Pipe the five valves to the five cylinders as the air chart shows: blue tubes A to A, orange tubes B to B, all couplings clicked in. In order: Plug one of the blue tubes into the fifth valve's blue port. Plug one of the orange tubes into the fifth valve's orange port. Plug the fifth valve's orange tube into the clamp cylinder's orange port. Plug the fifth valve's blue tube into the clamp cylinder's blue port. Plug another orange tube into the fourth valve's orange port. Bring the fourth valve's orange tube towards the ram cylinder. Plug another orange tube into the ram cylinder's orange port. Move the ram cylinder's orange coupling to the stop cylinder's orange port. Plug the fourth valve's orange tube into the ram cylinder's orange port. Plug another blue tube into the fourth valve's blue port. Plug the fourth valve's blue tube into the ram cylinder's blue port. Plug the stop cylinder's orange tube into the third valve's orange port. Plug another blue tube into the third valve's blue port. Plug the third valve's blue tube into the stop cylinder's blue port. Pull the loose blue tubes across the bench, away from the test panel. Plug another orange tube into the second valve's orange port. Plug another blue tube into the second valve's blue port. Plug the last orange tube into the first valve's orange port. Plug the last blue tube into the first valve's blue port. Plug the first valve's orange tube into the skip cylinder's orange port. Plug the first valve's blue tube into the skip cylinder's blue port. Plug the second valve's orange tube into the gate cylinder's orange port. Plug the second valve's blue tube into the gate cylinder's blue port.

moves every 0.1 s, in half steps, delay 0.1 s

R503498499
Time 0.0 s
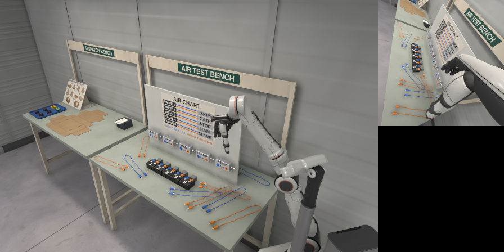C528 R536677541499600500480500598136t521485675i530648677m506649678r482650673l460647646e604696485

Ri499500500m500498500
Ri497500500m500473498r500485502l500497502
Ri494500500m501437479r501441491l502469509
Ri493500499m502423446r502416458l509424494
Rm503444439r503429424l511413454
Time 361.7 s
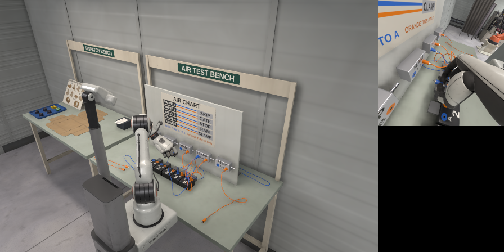C528 R462770653524594524571500429000t526553655i526581656m509565587r485562578l468560571e428662568

hold
R502498499
R510498508498498501500
R519496519497496502500
R531496533496496505500
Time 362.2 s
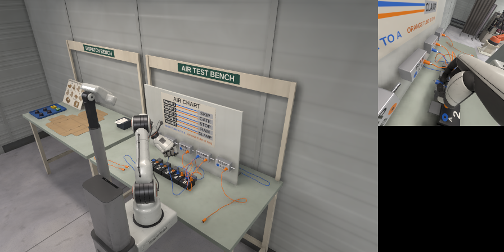C528 R463770655523594524572500430000t527553655i526581656m509565588r486561579l469559572e429662568

R535496539496496505500
R534496538498496504500
R529496529t501512494i502489494m500499501r499500500
R519496519500498500500t502514493i503487493
R512498511t502513493
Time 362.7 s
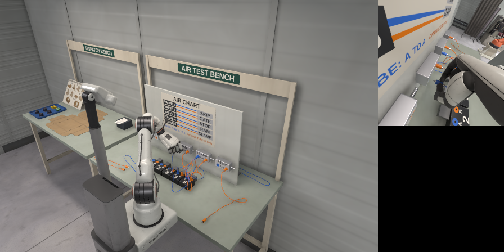C528 R471770664519596521574500432000t526553655i526581656m509564589r485561579l469559572e432667575

R509498506t501509495i501491495m500500499
R508498505i501491495
R506498506
R506498506
R507498503
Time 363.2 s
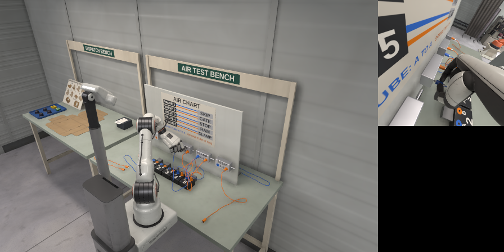C528 R473770666519596521574500433000t526553655i526581656m509564588r485561579l469559572e433669577

R508498505t502512495i502489494m500500501
Rt502514494i502487493
Rt503516492i503485491
Rt504518491i504483490
Rt504520490i504481489
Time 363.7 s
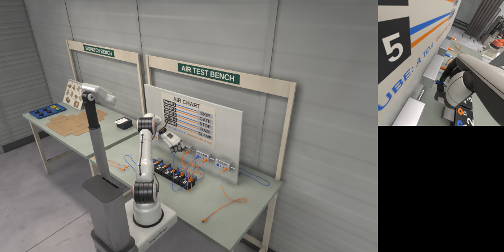C528 R474770667519596521574500433000t525553654i526581656m509564589r485561579l469559572e434670577

Rt504520489i503479487
hold
hold
hold
R504498502
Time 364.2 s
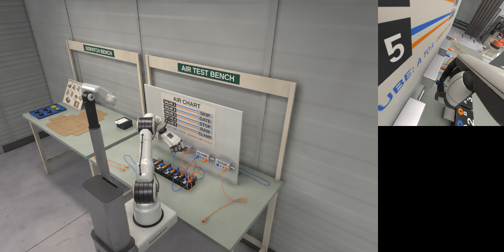C528 R474770667519596521574500433000t525554654i526581656m509564589r485561579l469559572e434670577

R505498504
R507498507
R509498511
R512498511
R512498511
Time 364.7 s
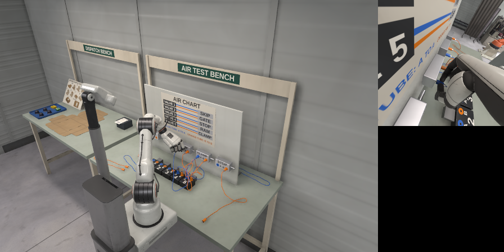C528 R474770668519596521574500432000t525554654i526582656m509564589r485561579l469559572e434671578

R513498513t503520489i504480488
R509500511
hold
R507500510
hold
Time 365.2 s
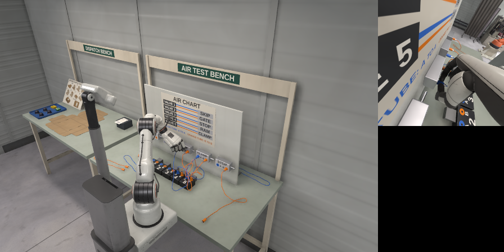C528 R475770669519596521573500432000t524554654i528582657m509564589r485561579l469559572e434671579

hold
R506500506t502510495i501489494
R505500504t501500500i500499500l500500501
R503498501t500499500i500501500l500500501
Rt500498500i500502500l501500500
Rt500497500i500502500l501500500
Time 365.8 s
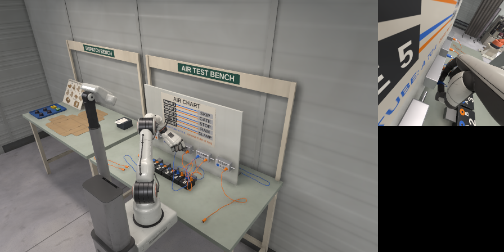C528 R475769669519596522574500432000t523553654i528583657m509564589r485561579l468559572e434671578

R501500497t500497500i500503500
R499494496t501490501i499508500m500499506r500498505l501498503
R499484496i497508499m500499508l501498504
R499472496i497505499m500499508r501497510l501497508
R499464496i498500500m500500508r500499506l501499505
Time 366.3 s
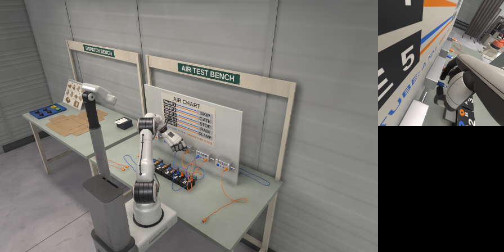C528 R475768669519596521574500433012t524544655i526592656m509563596r485559584l469557575e434671578

R495456492m500499508r500500505
R489452486r500500503l501500502
R483454478m499500503r500500503l501500502
R479460471m499500502r500500503l500500502
R481472474m500500501r500499502l500500503
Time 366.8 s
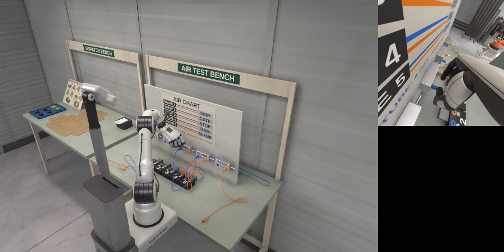C528 R472756666519596522574500433013t524542655i525591657m509562604r486558591l470556581e433666573

R486482483r500499502
R493492490
Rl501499501
hold
hold
R502482492500496500500
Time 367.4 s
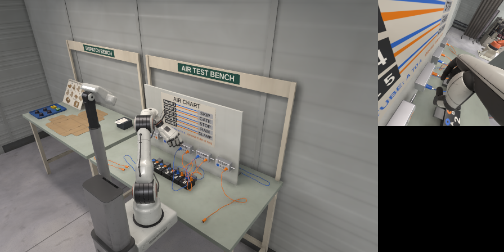C528 R470753663519596521574500433013t524542655i525591657m509562605r486557594l470555585e432663569

R505468485500492500500
R510466475501484502500
R516474466501476502500
R519482456501470502500
R519490452501466502500
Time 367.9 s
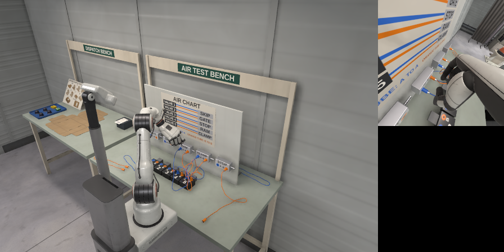C528 R472747657515596524583501445013t524542655i525591657m509562605r486557594l470555585e433656560

R520494446502464499500
R520498446502466499500
R522500445501466502500
R522500445501464502500
R522500445501464502500
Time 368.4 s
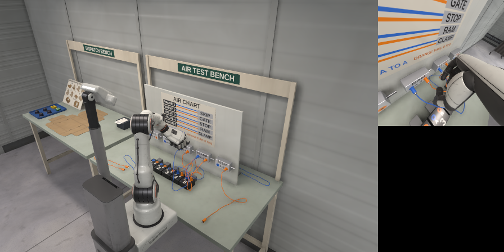C528 R477747644505595529597503476013t524542655i525591657m509562605r486557594l470555585e435646537

R522502443501466502500
R524502441500466500500
R524502441500466500500
R526500440501464502500
R526500440503464501500
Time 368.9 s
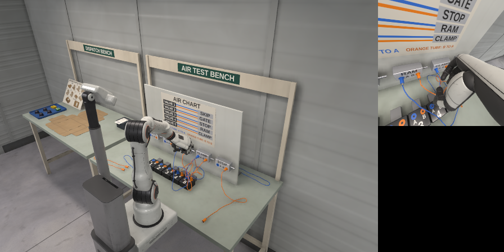C528 R483748629494595530599504510013t524542655i525591657m509562605r486557594l470555585e434643514

R523500444501468502500
R521500451500472500500
R517498460500476500500
R515500464500480500500
R514500467500484500500
